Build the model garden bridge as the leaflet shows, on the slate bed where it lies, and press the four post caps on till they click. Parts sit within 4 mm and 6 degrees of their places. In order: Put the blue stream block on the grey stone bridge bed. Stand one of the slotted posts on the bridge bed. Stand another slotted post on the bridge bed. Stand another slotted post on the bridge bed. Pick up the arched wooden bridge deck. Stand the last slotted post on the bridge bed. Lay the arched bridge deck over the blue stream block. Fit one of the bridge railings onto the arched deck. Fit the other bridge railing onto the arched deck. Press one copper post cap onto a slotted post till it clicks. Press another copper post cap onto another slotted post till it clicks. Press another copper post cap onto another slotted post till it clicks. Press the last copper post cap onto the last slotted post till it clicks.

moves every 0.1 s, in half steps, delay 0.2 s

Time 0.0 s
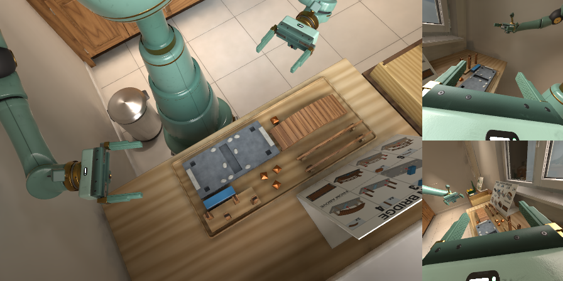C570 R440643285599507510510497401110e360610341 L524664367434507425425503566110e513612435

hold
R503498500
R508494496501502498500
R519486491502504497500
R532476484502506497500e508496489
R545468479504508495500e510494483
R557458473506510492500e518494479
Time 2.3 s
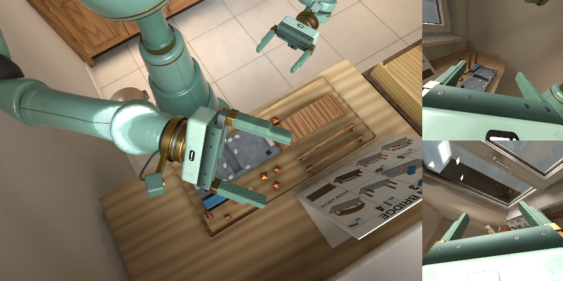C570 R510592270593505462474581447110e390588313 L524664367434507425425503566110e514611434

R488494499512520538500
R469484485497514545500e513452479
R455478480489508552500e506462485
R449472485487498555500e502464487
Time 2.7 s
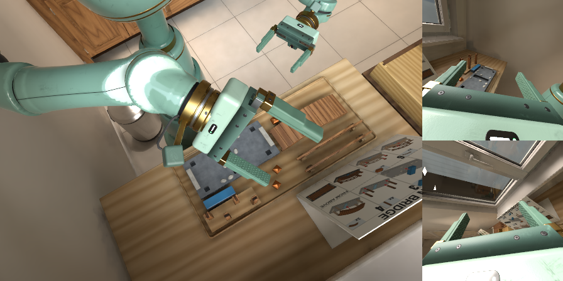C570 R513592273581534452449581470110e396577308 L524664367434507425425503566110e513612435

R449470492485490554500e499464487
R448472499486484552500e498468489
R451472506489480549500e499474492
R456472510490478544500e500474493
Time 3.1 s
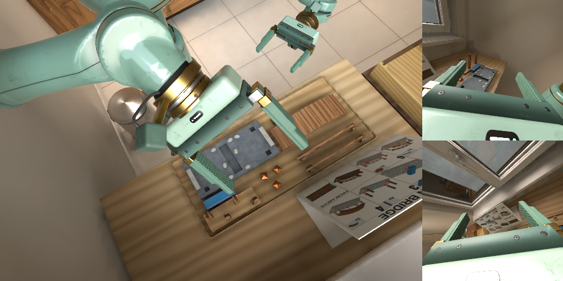C570 R502587270563557447423551463110e397569304 L524664367434507425425503566110e513612435

R457472511490476540500e500474493
R464474511492476534500e499480494
R470478510493480530500e501482496
R474482508495482524500e502486497
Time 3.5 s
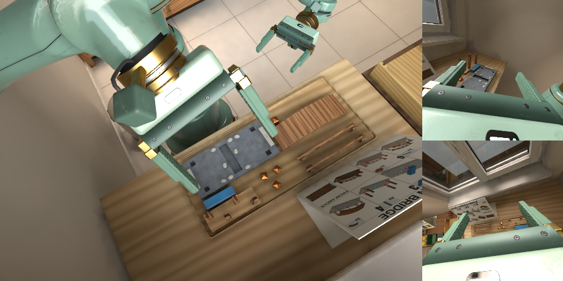C570 R492581272549572451418520446110e396563303 L524664367434507425425503566110e513612435

R481484506497486518500e501490498
R486490505499490512500
R493494502498496506500
hold
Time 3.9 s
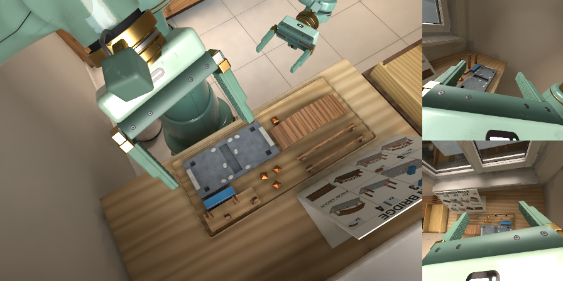C570 R487577274542578454424502435110e396560302 L524664367434507425425503566110e513612435

R500500500500500500500
hold
hold
R499498502
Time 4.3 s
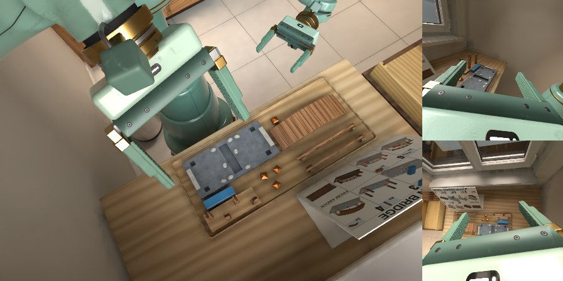C570 R486576274541579454426500433110e396559302 L524664367434507425425503566110e513612435

L500502500500500497500
L500504497502502494500
L499508494503504490500
L498514493503504482500
L497516490505506476500
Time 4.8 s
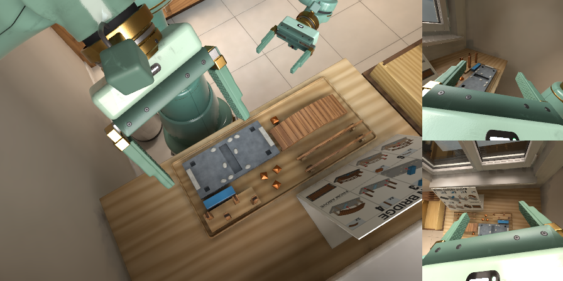C570 R486576274541579454425500433110e396559302 L524665366433510426426505567110e513612435

L499520487506508472500
L505524486505508464500
L511524486505508456500
L519522481504510448500
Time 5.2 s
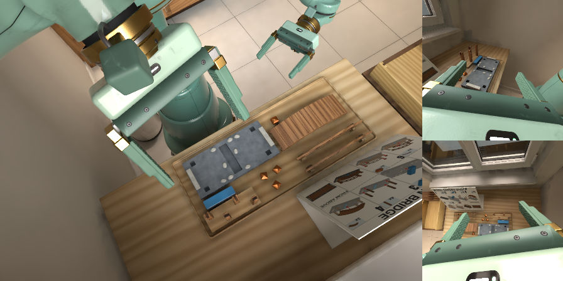C570 R486576274541579454425500433110e396559302 L524669364433525430432516571110e512612435

L533518482499514437500
L553512482497518426500
L576496484493520415500e512500524
L596476488488528404500e524494538
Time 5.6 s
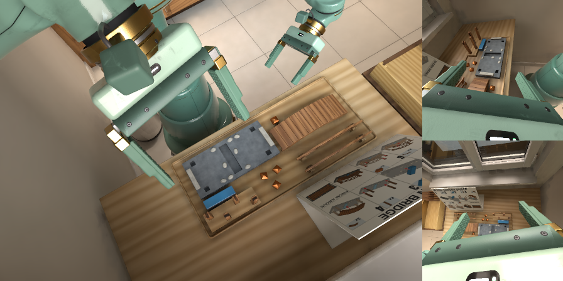C570 R486576274541579454425500433110e396559302 L530674360444554437452541578110e510614436

L611452495488538392500e540486547
L618426498487550383500e554476558
L604406500487562379500e564464565
L576396501491572381500e567452571
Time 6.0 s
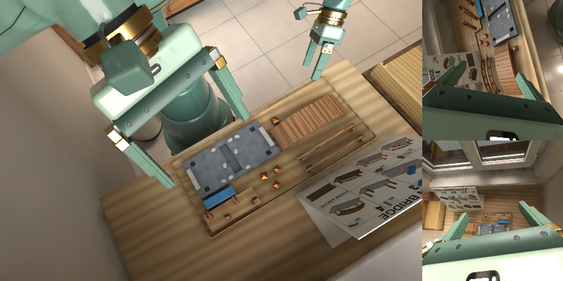C570 R486576274541579454425500433110e396559302 L552666358482579442516561578110e515612444

L542394501494580384500e567442574
L506394499496586388500e564432572
L474386488494592384500e561420565
L455374470484590384500e557416547
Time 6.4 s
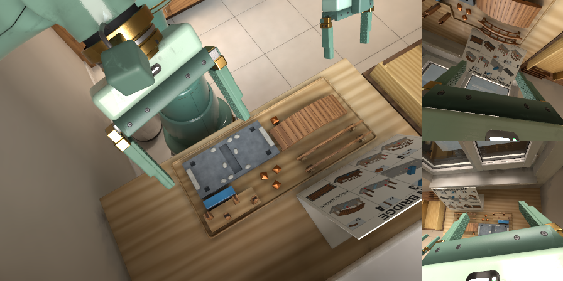C570 R486576274541579454425500433110e396559302 L566644358519574436591511540110e530602459

L451368452473578395500e546428522
L456358438464566407500e538440498
L457354431461556419500e531452481
L450356433460554426500e527458470
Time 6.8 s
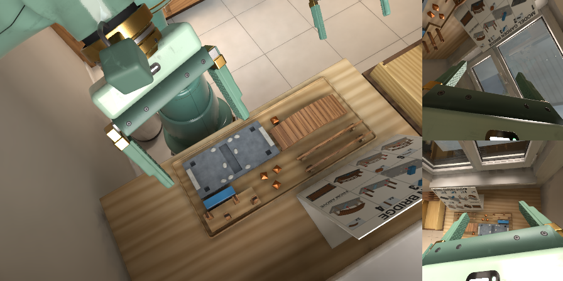C570 R486576274541579454425500433110e396559302 L557615350523543413573434486110e542585469

L440366443462554427500e525460466
L431382459466552428500e523460465
L425406474473552428500
L423430486482552427500
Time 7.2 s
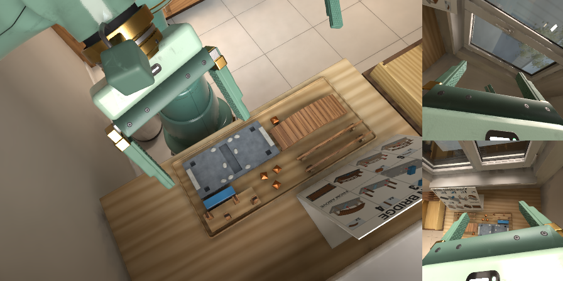C570 R486576274541579454425500433110e396559302 L545586336498510400517402490110e549575464

L431454496487550426500e516454472
L445476504492546430500e511462478
L460496510501540431500e511456478
L477508515505536432500
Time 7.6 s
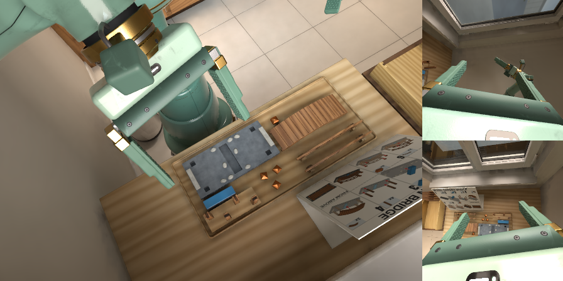C570 R486576274541579454425500433110e396559302 L528573334464509407460408506110e553564458

L497516518509532434500
L511520518511526438500
L525522521514520441500
L535522521516516445500e502464494
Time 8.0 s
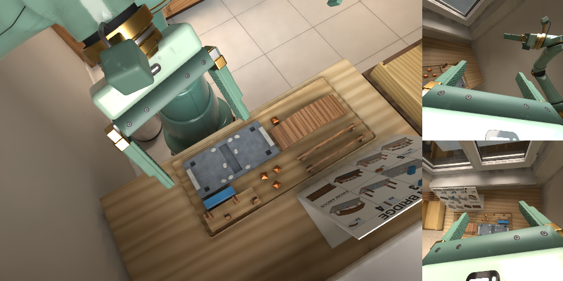C570 R486576274541579454425500433110e396559302 L525576338452536420423439518110e555554454

L542518521517512450500
L546512519515508456500
L547508520514504461500
L546504519513502465500
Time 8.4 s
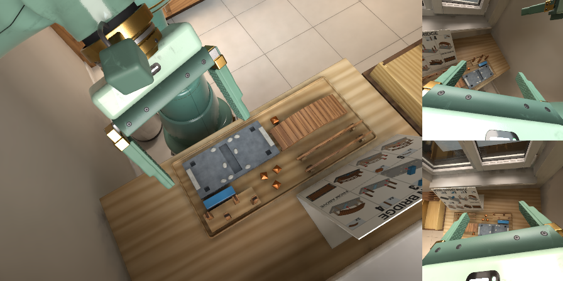C570 R486576274541579454425500433110e396559302 L533581342463562431407471523110e556546453

L541500515510502470500
L536498512508500476500
L527498510509498482500
L517498507507500488500
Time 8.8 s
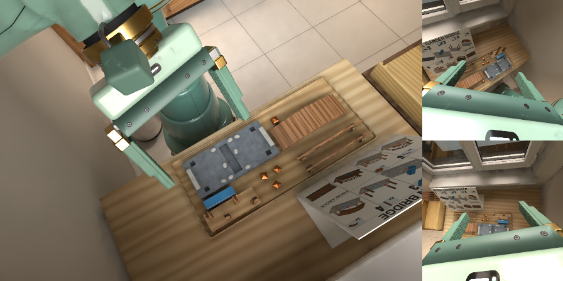C570 R486576274541579454425500433110e396559302 L542582346479575437403493523110e556540453

L509498504502500494500
hold
hold
hold
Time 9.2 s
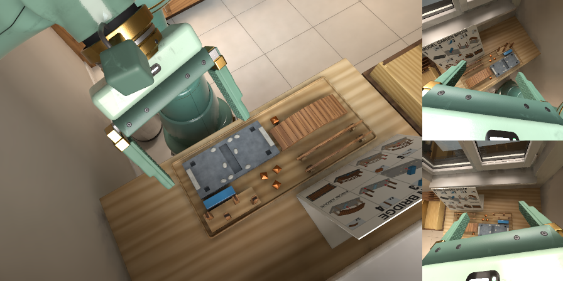C570 R486576274541579454425500433110e396559302 L546581348486579440403500523110e555538453

hold
hold
L497498500
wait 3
B501504494
B503514479
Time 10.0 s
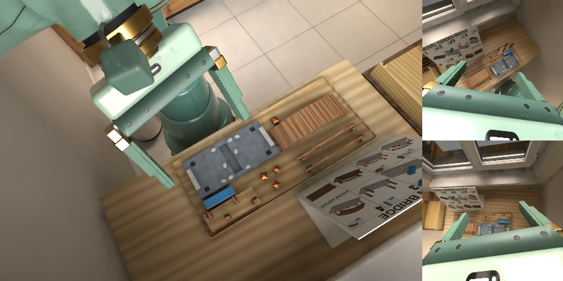C570 R486576274541579454425500433110e396559302 L546581348486579440403500523110e555538453

B506526462
L508500503500500500500 B509534451
B510537447
L506502501 B508533454
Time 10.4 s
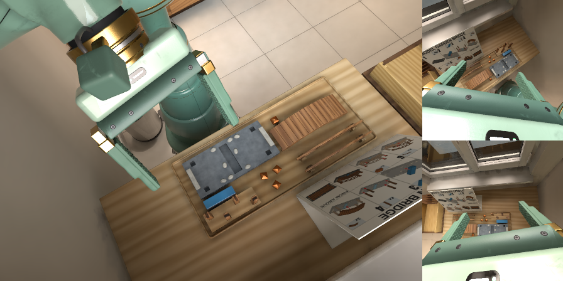C570 R481576273538579452421500438110e394559306 L546581342482579441404500529110e563538447

B506524467
B503510485
hold
hold
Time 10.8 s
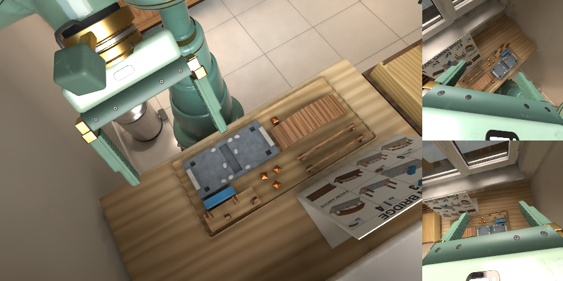C570 R477576273531579447414500449110e392559317 L550582333474579444409500541110e579538434

hold
hold
hold
hold
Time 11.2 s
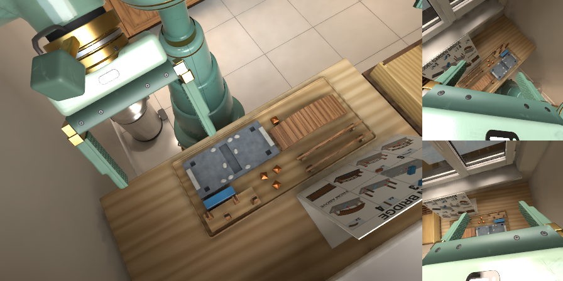C570 R474576272531579447413500450110e392559318 L548581332474579444409500542110e579538433

hold
hold
hold
hold
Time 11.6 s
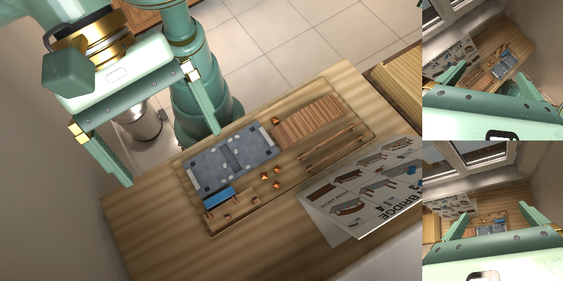C570 R475576272531579447413500450110e392559318 L549581332474579444409500542110e579538433

R502502501 L502504501
R499508502e498506499 L500508500e500516500
R497516501e498514499 L497514501e500528500
R498522499e500520500 L497522501e500532500
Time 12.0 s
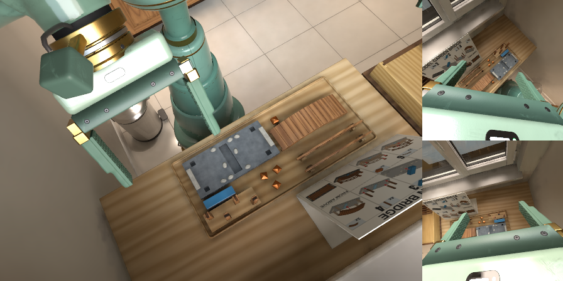C570 R475577272531579447414500450110e392559318 L549582332474579444409500542110e579538433

R500526500e498524499 L500526500e500534500
R501534503e498532499 L502534501e500542500
R501538503e498536499 L499538502e500548500
R500542500e498538499 L499544502e500548500
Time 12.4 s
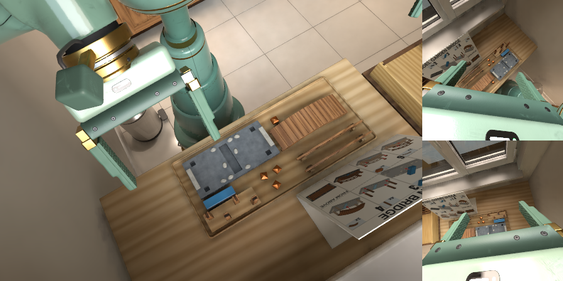C570 R475582272531579447413500450110e392563317 L549586332474579444409500542110e579545433

R498548499e498542499 L499550502e500552500
R497548501e498544499 L500546500e500550500
R499544502e498542499 L500542500e501548498
R500538500e501538498 L500538500e500546500
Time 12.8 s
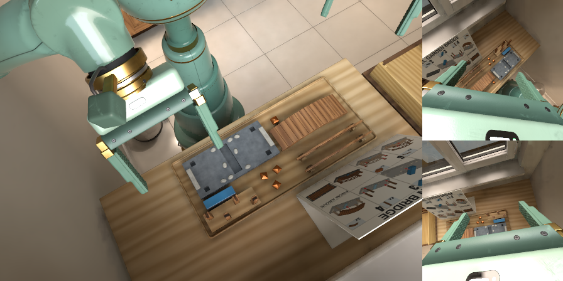C570 R475592272531579447413500450110e391572317 L549597332474579444409500542110e580556433

R500536500e501536498 L499538502e500544500
R499536502e499536497 L499536502e500540500
R499540502e499540497 L499540502e501544498
R500544500e499544497 L497544501e501548498
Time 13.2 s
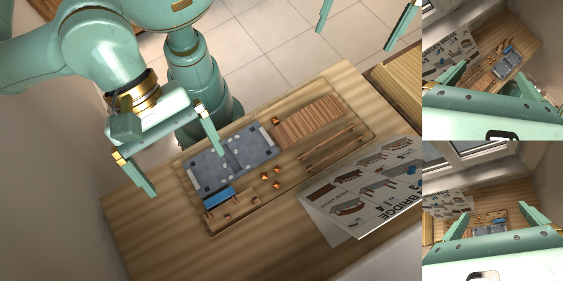C570 R475601272531579447413500450110e391581317 L549606332474579444409500542110e580566433

R500544500e499544497 L500544500e501550498
R499544502e499544497 L500544500e501550498
R499542502e499542497 L499542502e503546499
R500544500e499542497 L499544502e503548499
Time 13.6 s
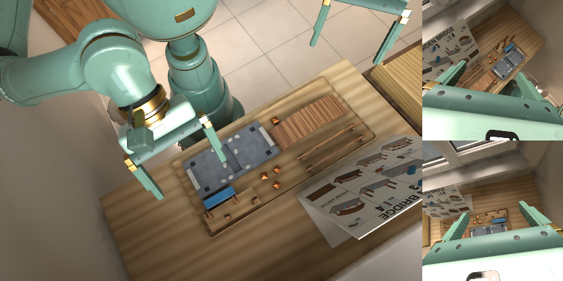C570 R475611272531579447413500450110e391590316 L549616332474579444409500542110e580576433

R500540500e499540497 L500540500e503546499
R500538500e499538497 L500540500e503544499
R499534502e500536496 L500534500e503538499
R499538502e500540496 L499538502e503542499
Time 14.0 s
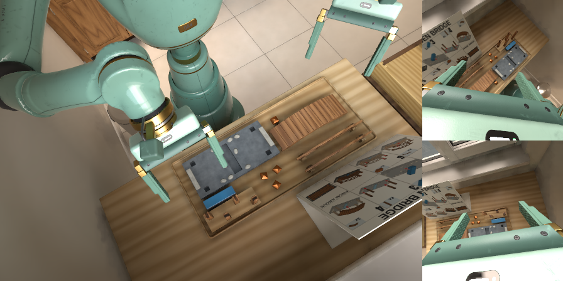C570 R475621272531579447413500450110e391600316 L549625332474579444409500542110e581587432

R500540500e500542496 L499540502e503546499
R500538500e500538496 L500538500e503544497
R499538502e500538496 L498538499e503542497
R497542501e500542496 L497542501e503546497
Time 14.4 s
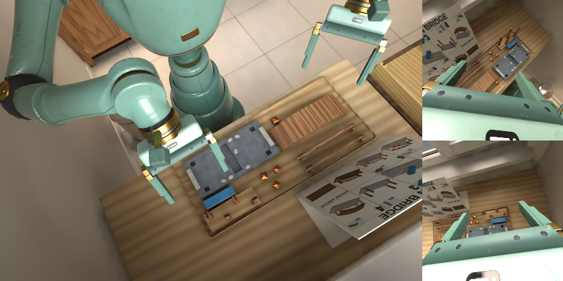C570 R475629272531579447413500450110e391609315 L549634332474579444409500542110e581597432

R498540499e500540496 L499540502e503544499
R500536500e501536494 L500536500e503540499
R500538500e501536494 L500536500e503542497
R499538502e499538493 L500538500e503544497
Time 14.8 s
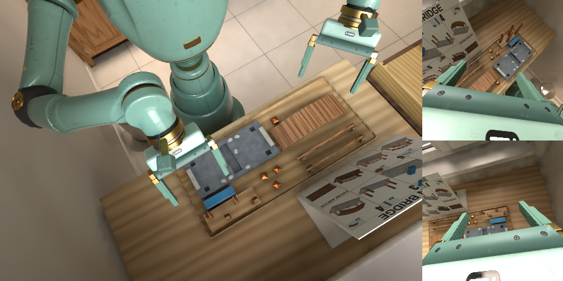C570 R475638272531579447414500450110e390617314 L549643332474579444409500542110e582606432

R499538502e499538493 L500538500e503544497
R500542500e499540493 L499542502e505546498
R500540500e502540492 L499540502e505546498
R499542502502500501500e502544492 L500542500e505548498
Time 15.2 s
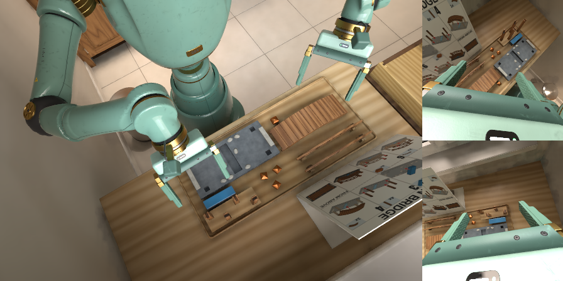C570 R475647272531579447413500450110e390626312 L549652332474579444409500542110e583616431

R499542502e500544491 L500544500e505548498
R500542500e500542491 L499542502e505548498
R500540500e500540491 L499540502e505548498
R499540502e497540492 L499540502e504546495
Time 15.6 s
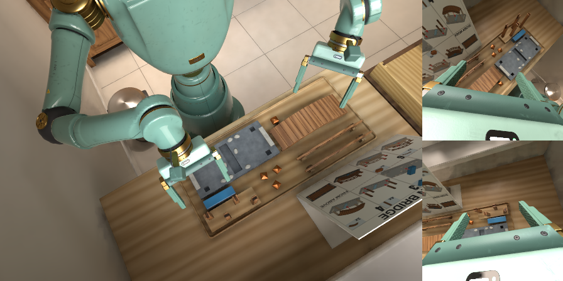C570 R475656272531579447413500450110e390635311 L549661332474579444409500542110e584626431

R499538502e497538492 L499538502e504544495
R500536500e498536490 L500536500e506542496
R500536500e499538488 L500536500e506544496
R499536502e499540488 L499536502e506548496
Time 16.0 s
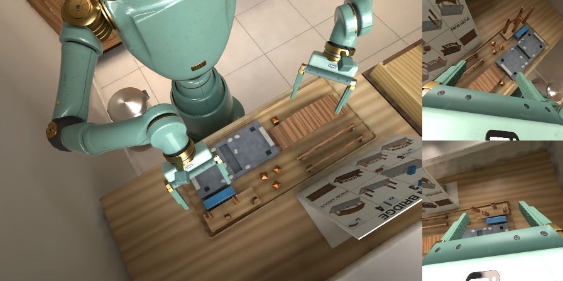C570 R475666272531579447413500450110e390644309 L549670332474579444409500542110e585637431

R499530502e499534488 L499530502e506546496
R499522502e498526490 L497524501e504538495
R499518502e499520493 L500518500e503528497
R499510502498500499500e497510497 L499510502e503518499
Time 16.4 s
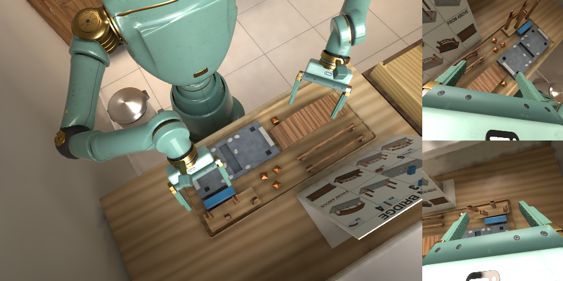C570 R475673272531579447414500450110e390652306 L549678332474579444409500542110e586647430

R499506502 L499506502e501510498
L499502502e500506500
hold
hold
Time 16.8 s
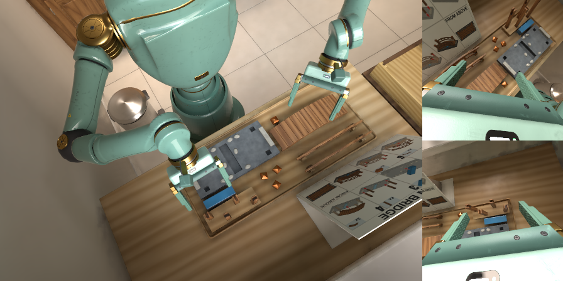C570 R475676272531579446413500450110e389655305 L549681332474579444409500542110e587651429

hold
E503490
E511467
E520441
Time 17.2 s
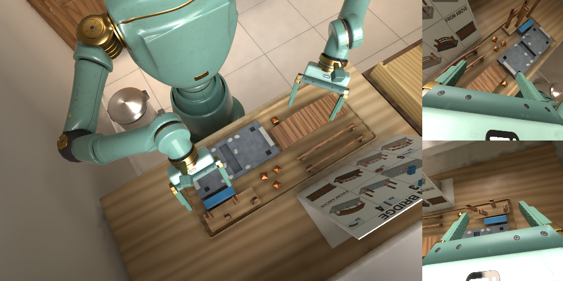C570 R475676272531579447413500450110e389655305 L549681332474579444409500542110e587652429

E524430
E520441
hold
hold
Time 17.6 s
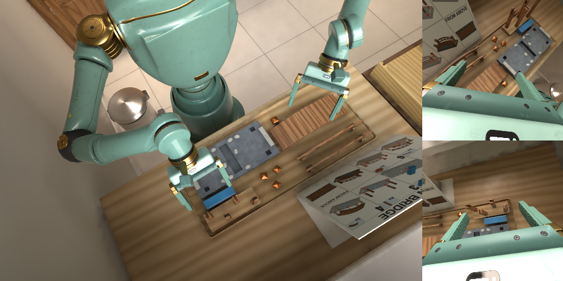C570 R475676272531579447413500450110e389655305 L549681332474579444409500542110e587652429

hold
hold
hold
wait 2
R500498500500502500460
